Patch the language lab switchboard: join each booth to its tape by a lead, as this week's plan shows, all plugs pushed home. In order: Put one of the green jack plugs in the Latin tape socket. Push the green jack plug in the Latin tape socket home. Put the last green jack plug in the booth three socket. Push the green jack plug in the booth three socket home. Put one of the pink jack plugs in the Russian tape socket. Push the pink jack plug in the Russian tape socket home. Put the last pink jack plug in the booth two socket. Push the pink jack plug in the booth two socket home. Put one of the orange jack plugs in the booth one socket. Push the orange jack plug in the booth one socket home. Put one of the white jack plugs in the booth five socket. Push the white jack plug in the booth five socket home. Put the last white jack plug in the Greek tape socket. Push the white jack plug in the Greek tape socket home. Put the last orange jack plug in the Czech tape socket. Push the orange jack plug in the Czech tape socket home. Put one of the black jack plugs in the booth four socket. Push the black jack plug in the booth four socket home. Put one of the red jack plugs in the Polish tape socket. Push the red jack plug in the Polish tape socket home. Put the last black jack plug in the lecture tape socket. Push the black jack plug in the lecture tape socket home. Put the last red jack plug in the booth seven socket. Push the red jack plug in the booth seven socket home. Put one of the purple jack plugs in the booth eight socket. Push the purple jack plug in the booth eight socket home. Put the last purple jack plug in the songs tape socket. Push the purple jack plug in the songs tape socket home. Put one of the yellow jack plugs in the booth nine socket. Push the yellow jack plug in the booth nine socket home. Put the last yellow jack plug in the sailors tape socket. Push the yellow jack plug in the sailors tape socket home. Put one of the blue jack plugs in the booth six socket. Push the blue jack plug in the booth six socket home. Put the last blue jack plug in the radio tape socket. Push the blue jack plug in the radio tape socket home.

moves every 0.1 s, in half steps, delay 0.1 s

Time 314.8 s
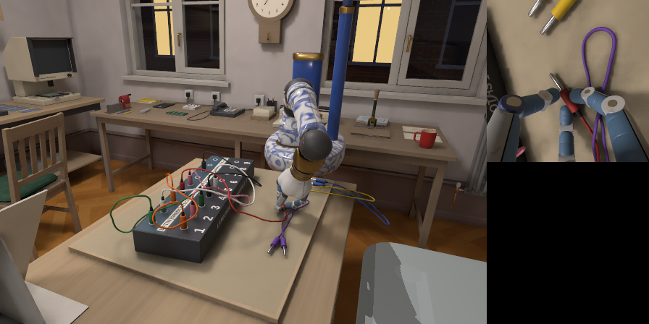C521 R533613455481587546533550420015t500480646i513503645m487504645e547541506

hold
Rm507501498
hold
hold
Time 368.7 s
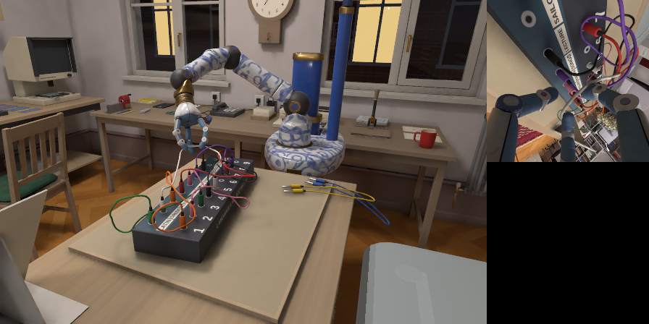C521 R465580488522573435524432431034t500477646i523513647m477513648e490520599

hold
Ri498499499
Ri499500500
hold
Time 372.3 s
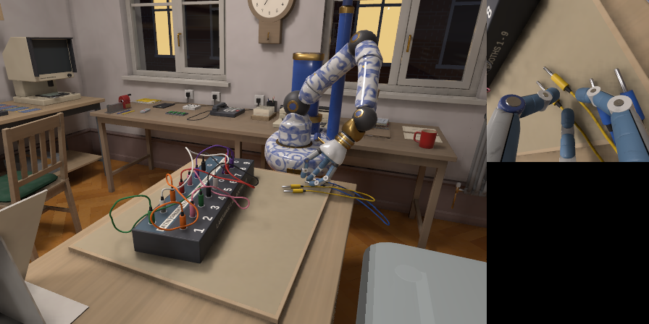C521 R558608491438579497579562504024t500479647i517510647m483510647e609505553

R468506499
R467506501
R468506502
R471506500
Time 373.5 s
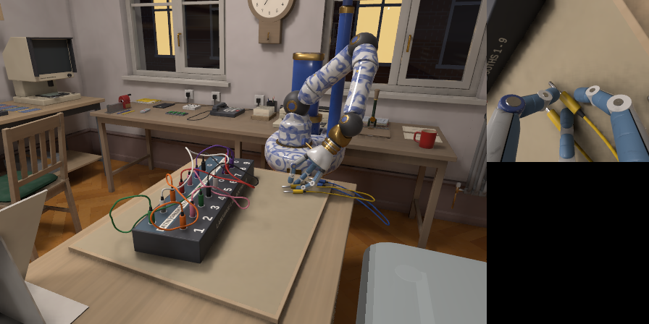C521 R548612491438578497578562505023t500479647i517508646m483508646e608507548

Ri490496501m510496501
Ri484493494m515493495
Ri486494494
Ri490498495m510499495
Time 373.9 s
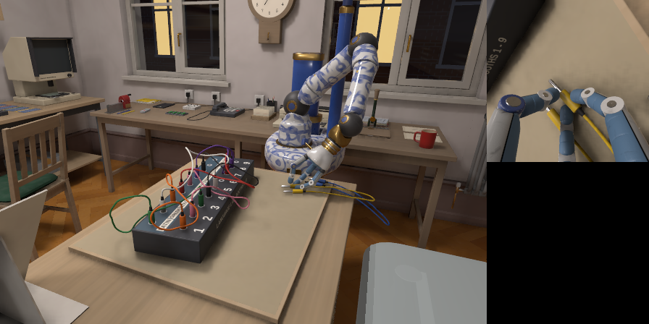C521 R548613491438578497578562505015t500479647i512504646m487505647e608507548

R500500500i491501496m509501496
hold
hold
hold
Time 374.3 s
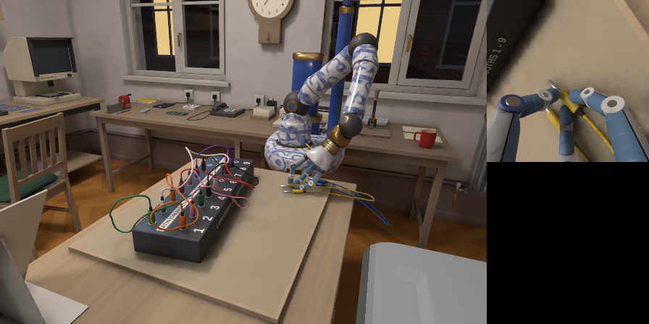C521 R548613491438578497578562505015t500479647i512504646m487505646e608507548

hold
hold
R500492500
R500482500
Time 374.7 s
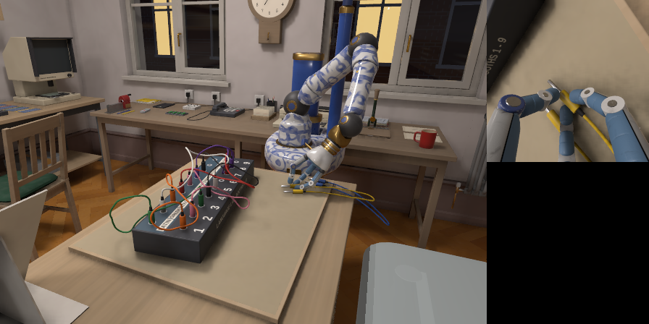C521 R548612491438578497578562505016t500479647i512505646m487506646e608507548

R497468502497502499500
R494454502494502499500
R491438504489504495500
R484424508484506491500
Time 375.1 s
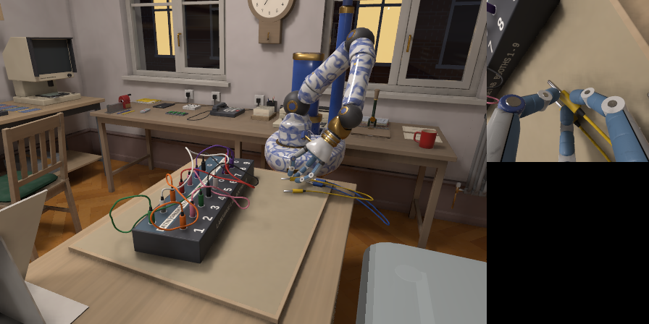C521 R547605491439579495579561502016t500479647i512505646m487506646e605503552

R479416512481508489500
R478414510478510488500
R478412510478510488500e417446574
R476412511478510488500e404452576
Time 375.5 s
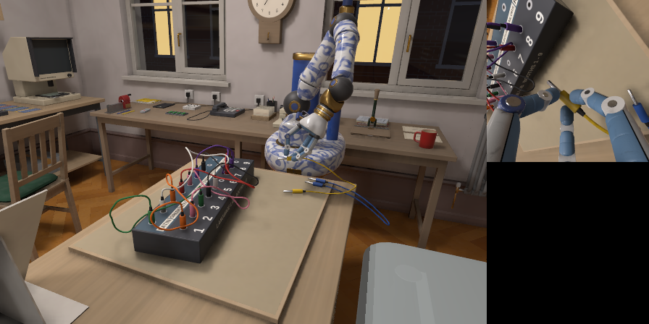C521 R543584493447583485585552486016t500479647i512505646m487506646e588487570

R474426512478512486500e422466571
R473442513477512484500e473486564
R468450517471516478500e519502564
R457454522462522468500e527506569
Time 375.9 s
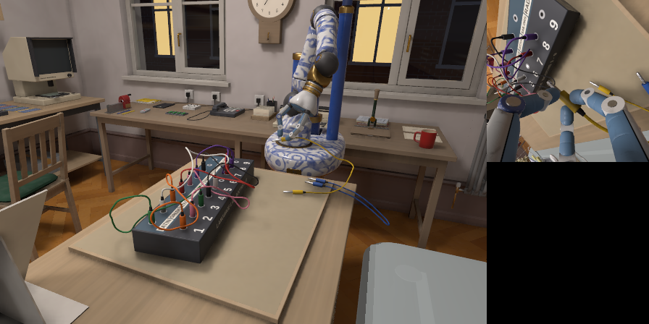C521 R537571496457586474589535470016t500479647i512505646m487506646e580483585

R444458525455526458500e505504566
R436466526454528449500e483500557
R431472529455530443500e464496543
R426478533460530440500e453492527
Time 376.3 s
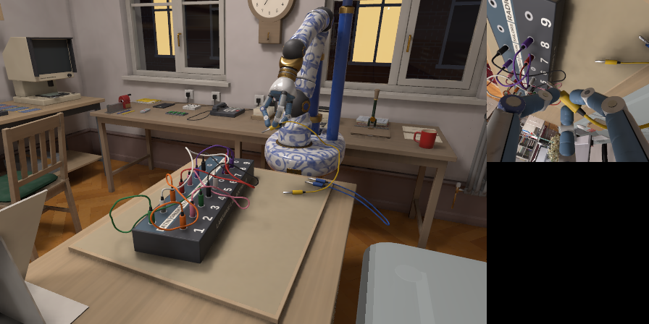C521 R527564500478586453586494450016t500479647i512505646m487506646e579484595

R421488536465528437500e445490500
R412496537470526433500
R409502536476524435500
R412510537480522437500
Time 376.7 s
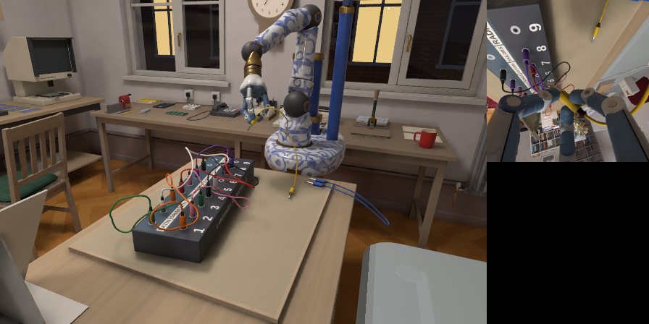C521 R508561508510573433555439442016t500479647i512505646m487506646e563481592

R426522533484516443500
R448540523488510457500
R472558512494506473500
R492570503499504484500
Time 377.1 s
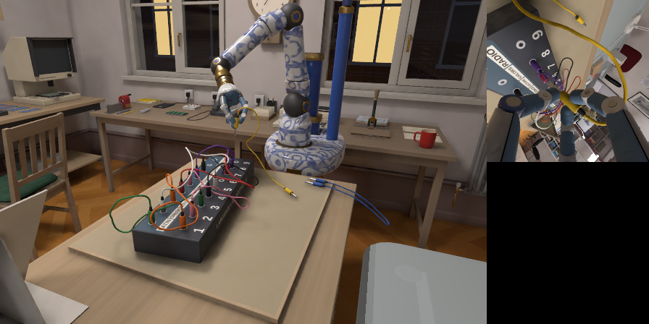C521 R497569513527561425526421445016t500479647i512505646m487506646e543483577

R504574499499502491500
R506568498499502496500
R504554499
R502534499502500499500
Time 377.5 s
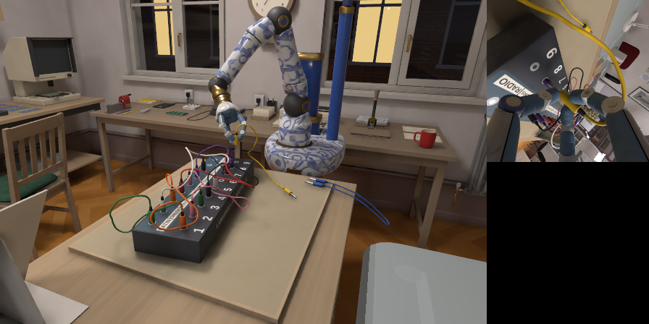C521 R497582512529559424521419445016t500479647i512505646m487506646e535486571

R502516499
hold
R501500502
hold
R500500500
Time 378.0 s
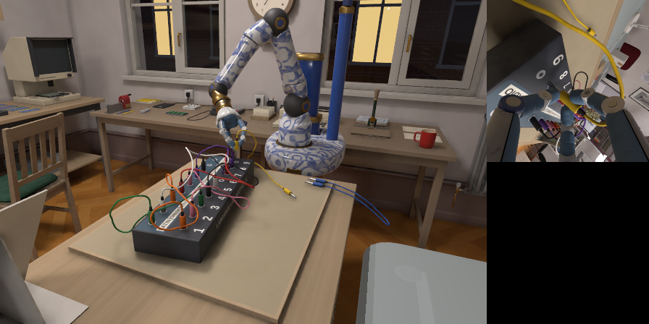C521 R498585512529559425521419445016t500479647i512505646m487506646e532487569

hold
hold
R498506501501500497500
R499510503501500494500
R499512503501500494500
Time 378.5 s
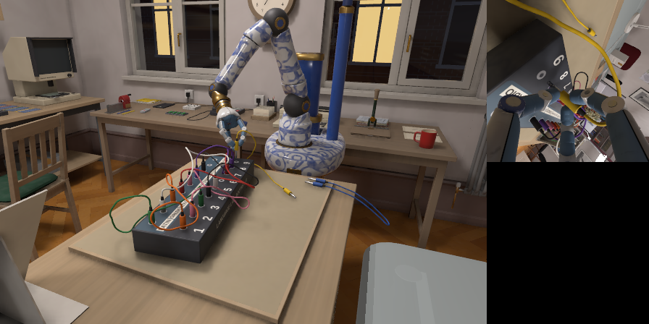C521 R498586512530559425520419445016t500479647i512505646m487506646e531488568

R499512503501500494500
R498510501
R500510500
R500506500
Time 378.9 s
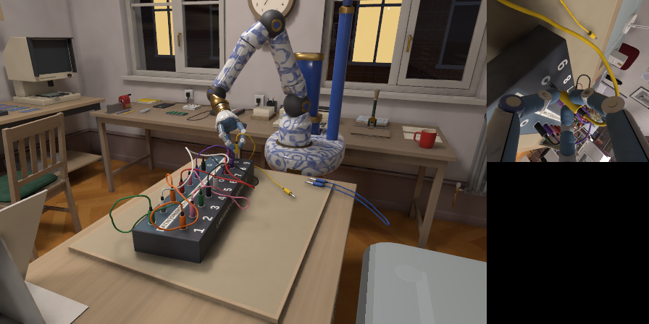C521 R497589513532558425518419444016t500479647i512505646m487506646e528489567

R500506500
R500506500
R500506500
hold
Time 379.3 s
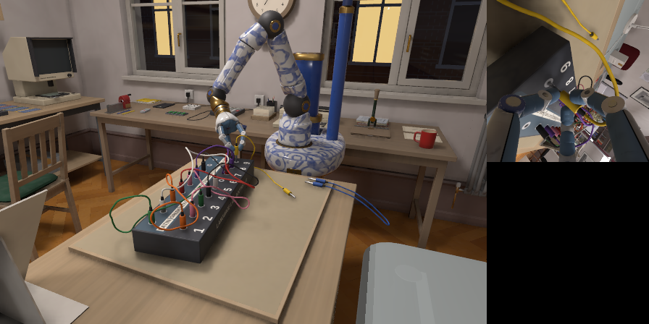C521 R498590513532558425518419444016t500479647i512505646m487506646e528490567

hold
hold
R500504500
R501508502501500502500
R501512502
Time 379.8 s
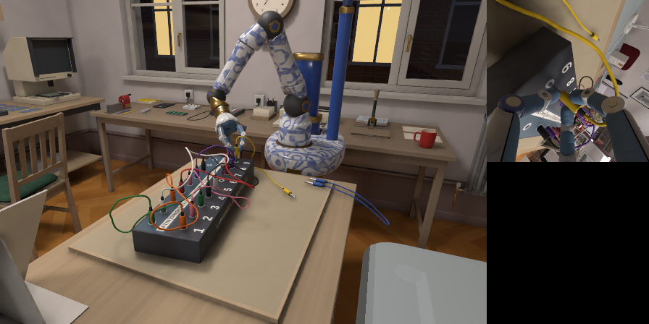C521 R498591513532558425518419444016t500479647i512505646m487506646e527490566

R500512500501500502500
R500514500
R500514500
hold
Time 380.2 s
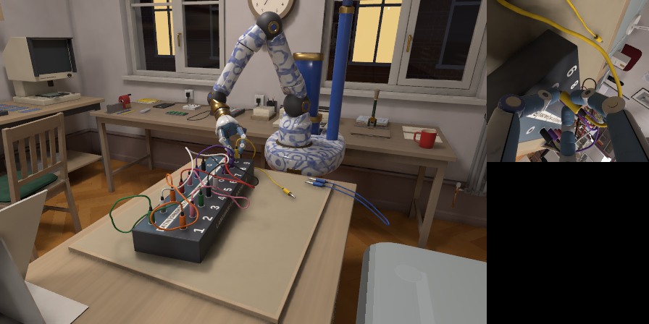C521 R498594513531559425519419444016t500479647i512506646m487507646e526491565

hold
hold
Rt500494500i509505499m490506500
Rm491505498
Ri509505498m491505498
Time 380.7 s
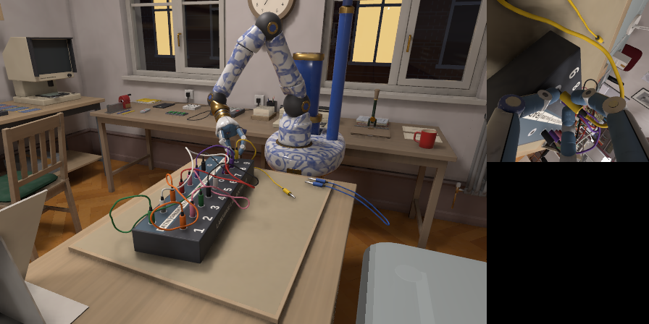C521 R498594513531559425519419444019t500478647i513507645m486509646e525491565

Rt500492501i507504500m495503500
Rt500489502i502501501m500500502
Rt500487503i499500502m502499502
Rt500485503i498499501m503498501
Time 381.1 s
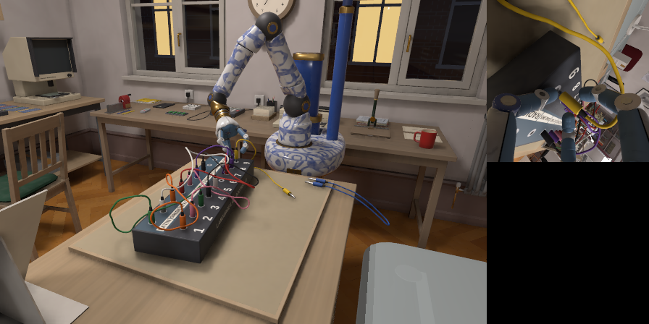C521 R498594513531559426519419444034t500476645i522512644m478514645e525491565

Rt500484504
Rt500483504
Rt500483505
Rt500483505
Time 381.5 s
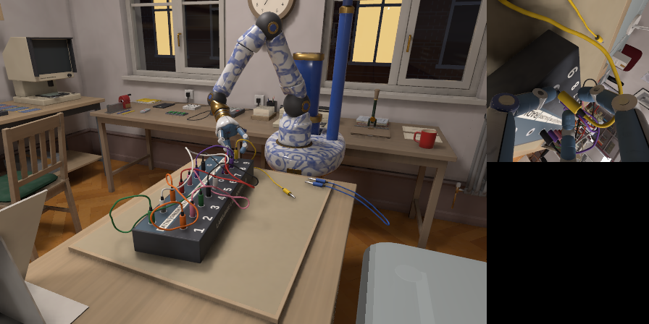C521 R497594513531559425519419444032t500474646i520511646m481512646e525491565

hold
R502504499503500501500t500484504
R501494497507500503500t500485503
R501482494510500508500t500486503
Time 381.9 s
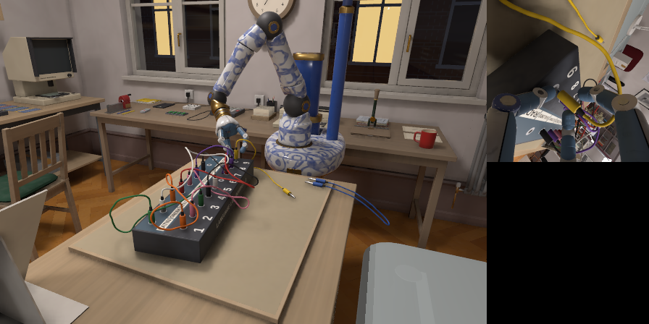C521 R497593513530560426519420443033t500473647i520511646m481512646e526490565

R499474496511498509500t500491501
R501472497511498509500t500501498
R501482497t500509497
Rt500509498i500500501
